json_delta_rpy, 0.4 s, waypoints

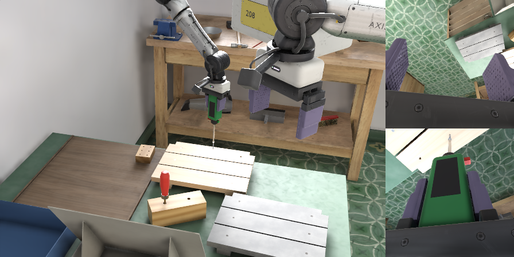R -70 -386 265, 0 0 -100, 25 -97 0, 42. L 461 410 733, 0 0 -100, 0 -100 0, 94. Base. Camera 979 855 1088, -53 -69 -50, -80 60 2

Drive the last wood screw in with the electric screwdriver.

{"right": {"position": {"x": -66.4, "y": 71.7, "z": 1.4}, "rotation": {"roll": 0.1, "pitch": 0.2, "yaw": 0.0}, "grip": 0.34}, "left": {"position": {"x": -0.1, "y": 0.0, "z": -0.1}}, "base": {"forward": -0.1, "left": 0.0, "turn_left": 0.0}}
